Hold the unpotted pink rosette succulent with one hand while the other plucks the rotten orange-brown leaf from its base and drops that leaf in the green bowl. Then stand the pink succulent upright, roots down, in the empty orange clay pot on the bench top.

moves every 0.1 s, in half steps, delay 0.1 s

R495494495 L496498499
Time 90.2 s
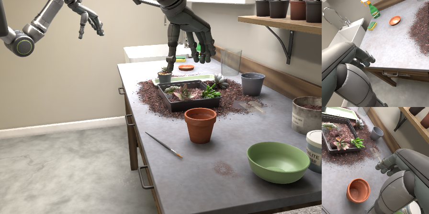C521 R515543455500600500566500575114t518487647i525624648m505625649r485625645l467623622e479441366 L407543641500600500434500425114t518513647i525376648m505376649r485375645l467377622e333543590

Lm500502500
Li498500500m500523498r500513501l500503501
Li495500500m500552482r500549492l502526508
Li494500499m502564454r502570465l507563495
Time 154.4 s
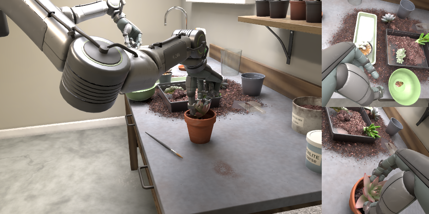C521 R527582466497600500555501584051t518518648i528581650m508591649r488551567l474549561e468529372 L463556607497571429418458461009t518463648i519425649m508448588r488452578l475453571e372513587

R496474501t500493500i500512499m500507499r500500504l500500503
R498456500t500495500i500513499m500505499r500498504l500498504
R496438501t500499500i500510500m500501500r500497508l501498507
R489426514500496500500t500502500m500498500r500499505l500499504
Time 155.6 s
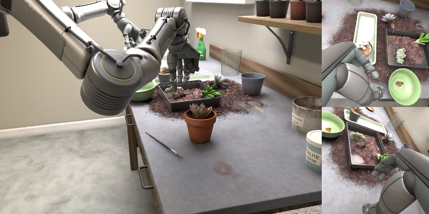C521 R513569489498600501540499592063t518515648i528596649m508596649r488548578l475547570e472537389 L463556607497571429418458461009t518463647i519425649m508448588r488452578l475453571e372513587

R418506621502472498500
R418506621502474498500
R418506621502474498500
R419506619502474498500
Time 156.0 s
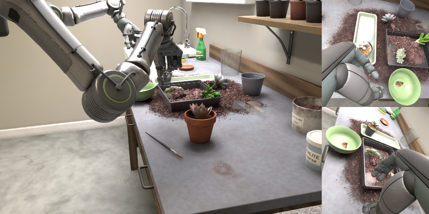C521 R498571511499600502523498597063t518515648i528596649m508596649r488548578l475547571e466552412 L463556607497571429418458461009t518463648i519425649m508448588r488452578l475453571e372513587

R421506620502472498500
R421506620504472499500
R419508619505474497500
R419510618503474497500
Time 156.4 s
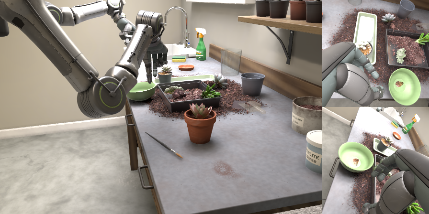C521 R486572531499600504508496600063t518515648i528596649m508596649r488548578l475547571e456561436 L463556607497571429418458461009t518463647i519425649m508448588r488452578l475453571e372513587

R422516612502476498500
R440538587502480498500
R461558557
R480564526
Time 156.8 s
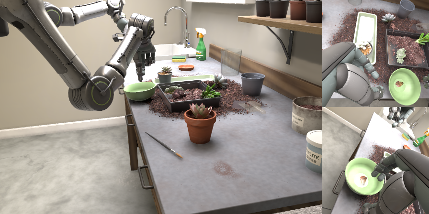C521 R475576548500600505495495600063t518515648i528596649m508596649r488548578l475547571e444565456 L463556607497571429418458461009t518463648i519425649m508448588r488452578l475453571e372513587

R490552506
R496532499502498500500
hold
hold
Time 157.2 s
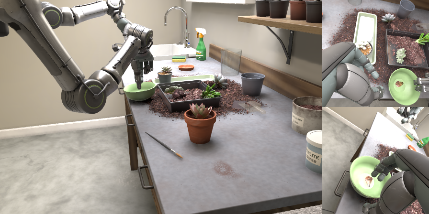C521 R473584550500600505494495600063t518515648i528596649m508596649r488548578l475547571e438567457 L463556607497571429418458461009t518463647i519425649m508448588r488452578l475453571e372513587

hold
hold
hold
hold
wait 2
